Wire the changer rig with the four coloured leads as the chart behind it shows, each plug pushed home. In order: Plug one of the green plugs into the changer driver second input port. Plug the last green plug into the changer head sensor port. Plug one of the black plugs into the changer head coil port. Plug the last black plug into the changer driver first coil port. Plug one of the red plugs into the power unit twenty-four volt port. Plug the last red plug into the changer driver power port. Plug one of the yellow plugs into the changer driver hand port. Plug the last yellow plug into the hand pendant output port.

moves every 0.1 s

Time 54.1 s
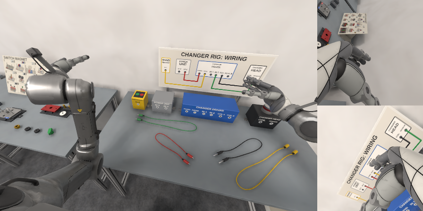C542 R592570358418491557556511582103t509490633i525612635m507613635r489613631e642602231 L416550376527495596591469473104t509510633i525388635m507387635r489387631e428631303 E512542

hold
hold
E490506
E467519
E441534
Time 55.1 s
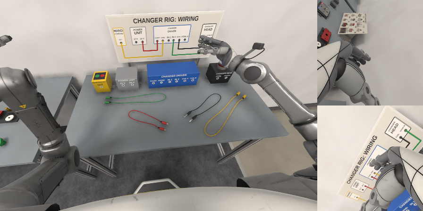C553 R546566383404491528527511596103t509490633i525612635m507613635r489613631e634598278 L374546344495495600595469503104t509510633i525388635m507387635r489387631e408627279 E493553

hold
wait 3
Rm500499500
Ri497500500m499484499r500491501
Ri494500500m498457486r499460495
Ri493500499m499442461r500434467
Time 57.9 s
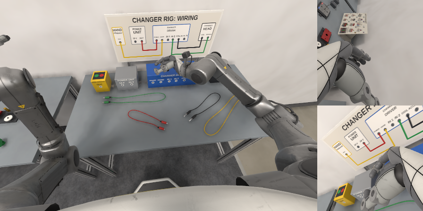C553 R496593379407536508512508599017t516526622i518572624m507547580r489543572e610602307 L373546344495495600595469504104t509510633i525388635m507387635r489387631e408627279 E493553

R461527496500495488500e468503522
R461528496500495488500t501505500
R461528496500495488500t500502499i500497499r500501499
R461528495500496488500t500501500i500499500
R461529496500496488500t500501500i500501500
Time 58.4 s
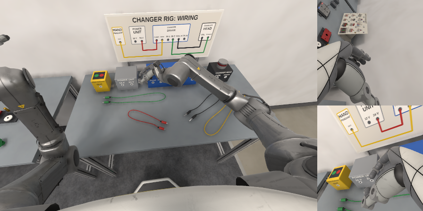C553 R473610377417556500504507600012t516530622i518569624m507547580r489544571e593604317 L373546343495495600595469504104t509510633i525388635m507387635r489387631e408627279 E493553

R462529496501495488500i500501500
R462529496501495488500
R462529496501496488500
R462530496501496488500e457497512
R462530496501496488500e456497510
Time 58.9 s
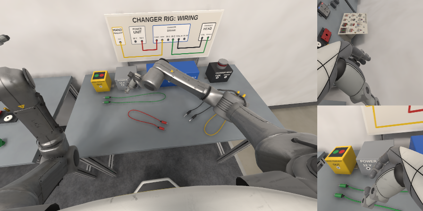C553 R453627376432573494496505600011t517531622i518570624m507547580r489544571e573603325 L373546343495495600595469504104t509510633i525388635m507387635r489387631e408627279 E493553

R463530496502496488500e455495508
R463529496502496489500e455493507
R465527497502496490500e456493505
R469524497501497492500e461489506
R475520497501498494500e469482508
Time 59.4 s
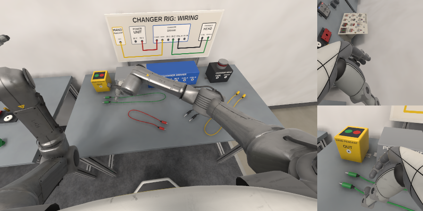C553 R435642374447584491490505599011t517531622i518570624m507547580r489544571e551599328 L373546343495495600595469504104t509510633i525388635m507387635r489387631e409627279 E493553

R482515498501499497500e477481508
R489510498e485486506
R496504499
R499501499
hold
hold
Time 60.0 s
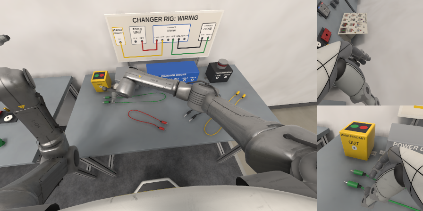C553 R430645374448585491489504599011t517531622i518570624m507547580r489544571e544594330 L374546343495495600595469503104t509510633i525388635m507387635r489387631e409627279 E493553

hold
hold
R502500498
hold
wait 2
R489504499e485489503
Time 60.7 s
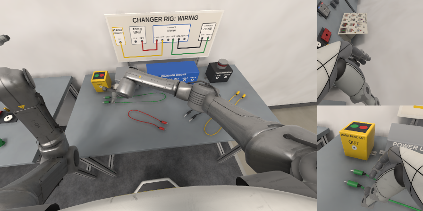C553 R430646374448585491489504599011t517531622i518570624m507547580r489544571e544594330 L374546343495495600595469503104t509510633i525388635m507387635r489387631e409627279 E493553

R478508499500501500500e473486502
R477508499501502500500e471491499
R483506499e478493498
R492502499e487493500
hold
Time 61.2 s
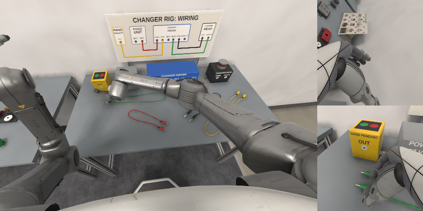C553 R421648374448585492491504600011t517531622i518570624m507547580r489544571e534589330 L374546343495495600595469503104t509510633i525388635m507387635r489387631e409627279 E493553

hold
hold
R498508499t500499500i500501500
R495515499
R496515498499501500500
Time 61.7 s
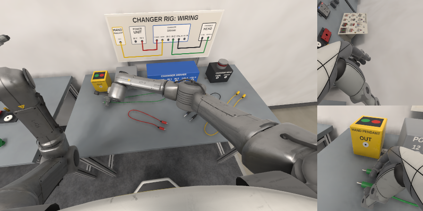C553 R420651374448585492491504599012t516531622i518571624m507547580r489544571e531590329 L374546343495495600595469503104t509510633i525388635m507387635r489387631e409627279 E493553

R499511499t500499500
R501508499500500500500
R502508499
R501508499i499502501
Ri498502501
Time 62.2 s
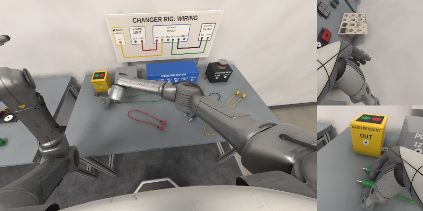C553 R419654374448585493491503600012t516530622i519570623m507547580r489544571e530591329 L373546344495495600595469503104t509510633i525388635m507387635r489387631e408627279 E493553

Ri498503501
hold
Ri498503502
R502505499i498503502
R502503499t500501500i499501501
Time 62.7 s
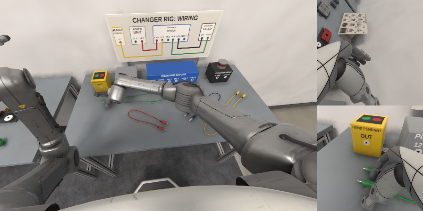C553 R419653374448585493491502600012t516530622i518571623m507547580r489544571e530591329 L373546344495495600595469503104t509510633i525388635m507387635r489387631e409627279 E493553

Rt501504500i500497500
Ri501495500
Rt500504500
R501503499t501504500i500496500
Rt501504500i500497501
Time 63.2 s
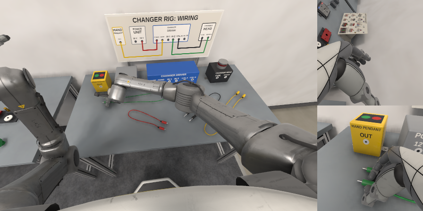C553 R419654374448585492491504600003t517536622i519563623m507547580r489544571e530591328 L374546344495495600595469503104t509510633i525388635m507387635r489387631e409627279 E493553

Rt501504500i500497501
Rt501504500i500497501
Rt500504499i500496498
Rt501514495i502486492m500500497r500500498
Rt503523489i505478485r500500497
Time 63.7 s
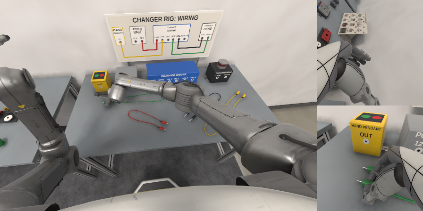C553 R419654374449585492491504600000t518538622i519561623m507547578r489544570e530591328 L374546343495495600595469503104t509510633i525388635m507387635r489387631e409627279 E493553

Rt503524489m500500496r500500497
Rt502518492i504483490m500500497r500500497
Rt501513495i502488494m500500497r500500497
Rt501511495i502490494m500500497r500500497
Rt501511495m500500497r500501497
Rt501511495m500500497r500501497
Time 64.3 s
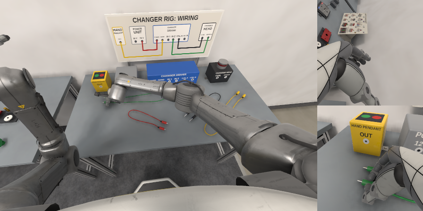C553 R419654374449585492491504600000t518538622i519561623m507547573r489544564e530591328 L374546343495495600595469503104t509510633i525388635m507387635r489387631e409627279 E493553

R501499499t501511496m500500497r500501497
R502494499t501511496i502490495m500500497r500501497
R505488499t501511496m500501497
R511483500500503500500t501511496r500501499
R519479500499507500500t501511496e516484512
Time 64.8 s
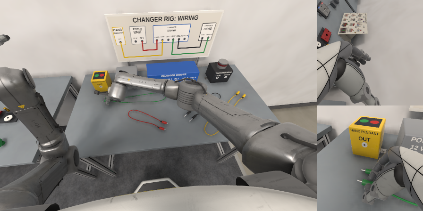C553 R422650374448585493493504600000t518538622i519561623m507548568r489546561e533590330 L374546343495495600595469503104t509510633i525388635m507387635r489387631e409627279 E493553

R531478500498513500500t501513495i502488494m500501499e523481515
R540480501498517500500t501516493i503486492e528477516
R546484501497519500500t501518492i503483491e530482513
R548487502497519500500t501521491i503481489
R549492502497519500500t502523489i501479486
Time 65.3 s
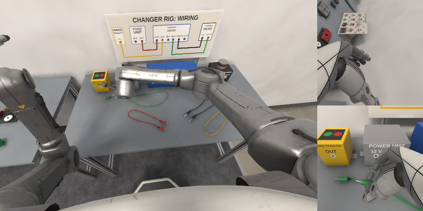C553 R442640375447584505522508597000t518539622i522561623m507549567r489546560e548582337 L374546343495495600595469503104t509510633i525388635m507387635r489387631e409627279 E493553

R549494502497519500500t502525487i502477484
R548495502497519500500t503525487
R548496503497519500500t503525487
R549498503497520501500t503525487e527503498
R549499504498520501500t503525487e528505496
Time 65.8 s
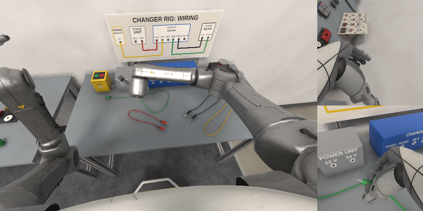C553 R467637377449584520554513583000t518539622i520561623m507549567r489546560e564582337 L373546343495495600595469503104t509510633i525388635m507387635r489387631e409627279 E493553

R549500504498519501500t503525487
R550500505498519501500t503525487
R549501505498520501500t503525487e524494498
R549502506498520501500t503525487e523488500
R548503507498520502500t503525487e522489499
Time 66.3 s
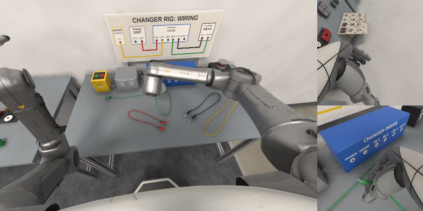C553 R493637381456583534579518559000t518539622i520561623m507549567r489546560e578581335 L373546343495495600595469503104t509510633i525388635m507387635r489387631e408627279 E493553

R548503508498520502500t503525487e522487499
R548504509499520502500t503525487e521488498
R547505510499519502500t503525487
R546507511499519502500t503523489i504478486
R545507514499519502500t502518492i503483490m500500499r500501499
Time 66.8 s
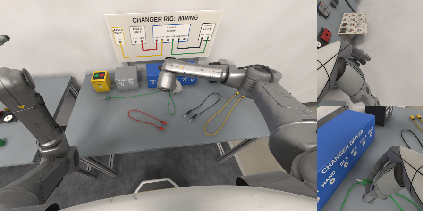C553 R515638386465582545592523531000t518539622i520561623m507549567r489546560e590577332 L373546343495495600595469503104t509510633i525388635m507387635r489387631e408627279 E493553

R539508516499516501500t501513495i501488494r500501498
R530509517500512501500t501511495i502490495r500501499
R519509517t501511495
R510508515500502500500t501513495i502489494m500500501r500500501
R504504508t501513495
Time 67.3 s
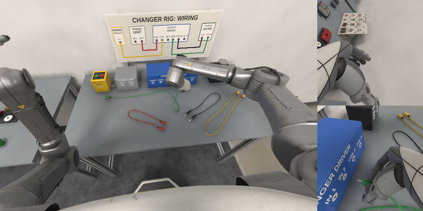C553 R532642395474582551596525510001t518538622i519561623m507549567r489547559e594578330 L373546343495495600595469503104t509510633i525388635m507387635r489387631e408627279 E493553

Rt502516493i503486492r500499501
R500500499t501511495i502490495
Rt501511496
Rt501511496
Rt501511496
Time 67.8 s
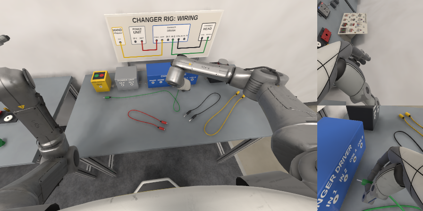C553 R532643397474582551596525510000t518538622i519561623m507549567r489547560e594578331 L373546343495495600595469503104t509510633i525388635m507387635r489387631e408627279 E493553

Rt501511495
R499501499t501511495
Rt501511495
Rt501512496
Rt501512496
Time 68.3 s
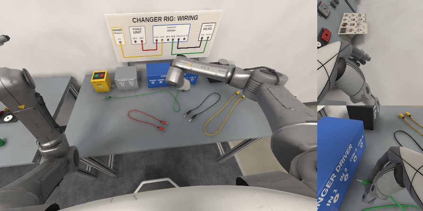C553 R532643397474582551596525510001t518538622i519561623m507549567r489547560e594579331 L373546343495495600595469503104t509510633i525388635m507387635r489387631e408627279 E493553

R501500499t501512496
R500499503498499500500t501511495
R500499511495498500500t501511495
R499499515493498499500t501511495
R499499512495499499500t501511495
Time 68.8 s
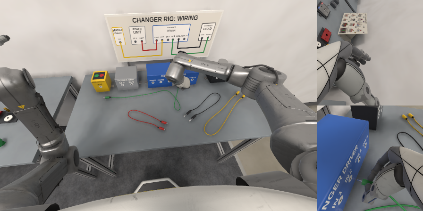C553 R532643400473585545596525510001t518538622i519561623m507549567r489547560e591577332 L373546343495495600595469503104t509510633i525388635m507387635r489387631e408627279 E493553

R499499507498499500500t501511495
Rt501511496
Rt501512496
R501500499500500500500t501512496
Rt501512495
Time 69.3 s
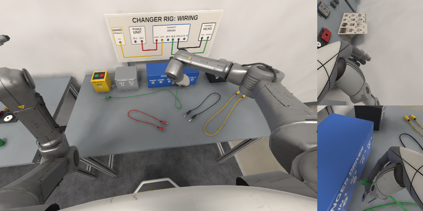C553 R531643402473586543596525510000t518538622i519561623m507549567r489547560e590577333 L373546343495495600595469503104t509510633i525388635m507387635r489387631e408627279 E493553

R500501499t501511495
R499502500t501511495
R499502503t501511495
R499501508t501511495
R500500508t501511496
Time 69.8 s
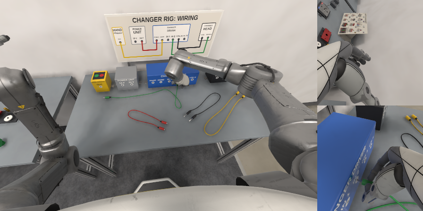C553 R531643404473586543596525510001t518538622i519561623m507549567r489547560e589577333 L373546343495495600595469503104t509510633i525388635m507387635r489387631e408627279 E493553

R500500504500500500500t501512496
Rt501514494i502487493
Rt502517492i503485491
Rt502520491i504482490
R500500503t503524489i505479487
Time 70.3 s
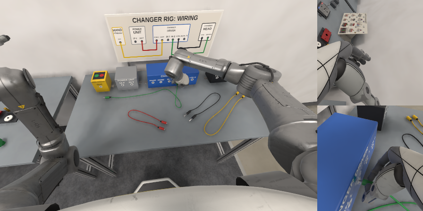C553 R531643405473586542596525510001t518538622i519561623m507549567r489547560e588577334 L373546343495495600595469503104t509510633i525388635m507387635r489387631e408627279 E493553

R499500505t503526487i505477485
R499500507t503526487
R499500511t503526487
R499501512t503526487
R499501509t502526487
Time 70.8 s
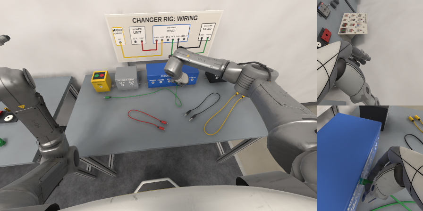C553 R531644409473587542596525510000t518539622i519561623m507549567r489547560e586577335 L373546344495495600595469503104t509510633i525388635m507387635r489387631e408627279 E493553

Rt503525488
Rt503525488
Rt503525488
Rt503525488
R500499503t503525488
R500499502t501513495i502487493
Rt500499500i500499500
Ri500501500
